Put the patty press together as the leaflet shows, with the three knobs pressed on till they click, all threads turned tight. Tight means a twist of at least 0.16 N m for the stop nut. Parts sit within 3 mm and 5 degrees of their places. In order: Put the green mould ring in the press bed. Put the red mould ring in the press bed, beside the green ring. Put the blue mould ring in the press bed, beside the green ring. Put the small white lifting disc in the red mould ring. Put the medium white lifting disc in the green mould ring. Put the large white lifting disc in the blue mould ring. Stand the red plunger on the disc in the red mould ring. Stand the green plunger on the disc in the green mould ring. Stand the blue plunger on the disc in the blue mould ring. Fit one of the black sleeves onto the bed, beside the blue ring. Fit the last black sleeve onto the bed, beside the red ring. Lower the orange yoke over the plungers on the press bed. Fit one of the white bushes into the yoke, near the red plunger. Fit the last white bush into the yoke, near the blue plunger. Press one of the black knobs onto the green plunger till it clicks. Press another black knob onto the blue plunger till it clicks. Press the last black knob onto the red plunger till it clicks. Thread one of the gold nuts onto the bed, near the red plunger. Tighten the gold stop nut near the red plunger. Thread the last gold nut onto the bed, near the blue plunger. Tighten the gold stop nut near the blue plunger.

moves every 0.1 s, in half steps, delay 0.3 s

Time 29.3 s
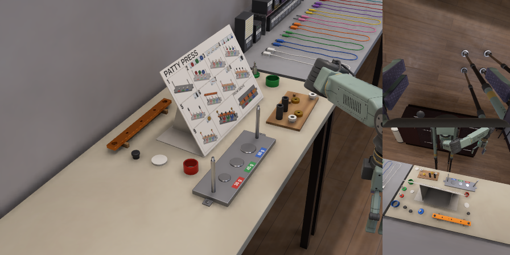C534 R598689440500600500529500596120e587650527

hold
R500494500
R500480500e500482500
R500466500e500464500
R500460500e500458500
R500468500e500464500
R500482500e500478500
Re500492500
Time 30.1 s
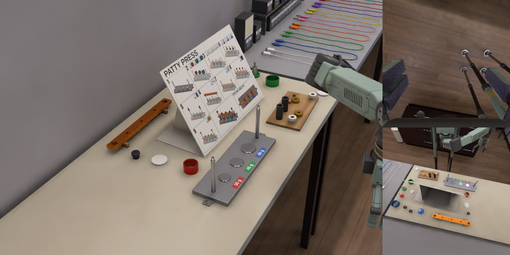C534 R598684440500600500529500596120e587647527

hold
hold
hold
B502500499
B510498492
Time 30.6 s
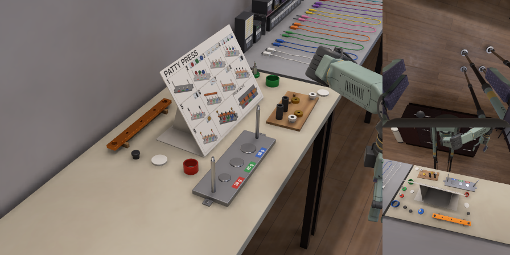C534 R598681440500600500529500596120e587642527

B523495481
B538492470
B549490462
B557487456
B558487455
B556487456
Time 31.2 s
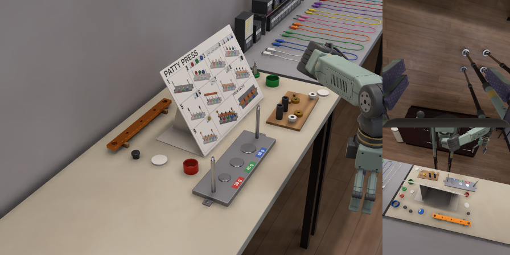C534 R588680450500600500534500594120e581641537

B549489461
B539492468
B526495478
B511498491
hold
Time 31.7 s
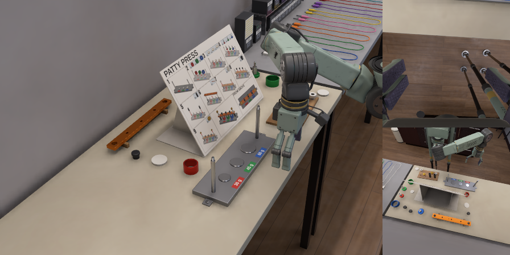C534 R557681485500600500547500588120e562642576

hold
hold
hold
hold
hold
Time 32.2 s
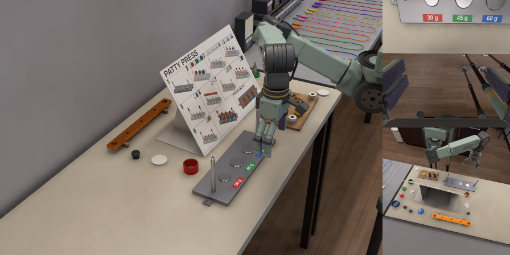C534 R548680498500600500552500585120e559642585

R505488515500500500460
R511478534500500500460
R519480563500500500460
R525490587
R528498601
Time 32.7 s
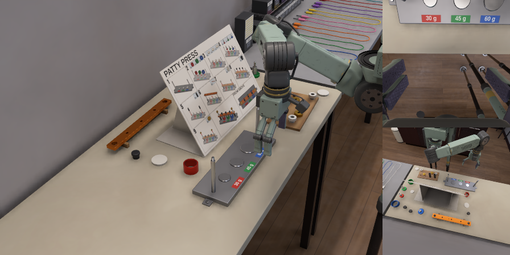C534 R549680499500600500552500585120e559641586

R530502601
R532506602
R532508606501500498460
R529508603501500498462e578510588
R528508605e604490587
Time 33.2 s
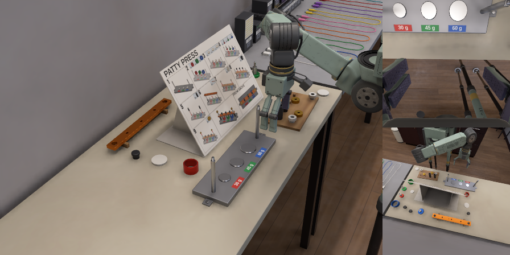C534 R555677521499600499552501585114e568644607

R528510605e609496580
R526512606e611508574
R521514607e613512562
R521516607e627502553
R519516606e632496540
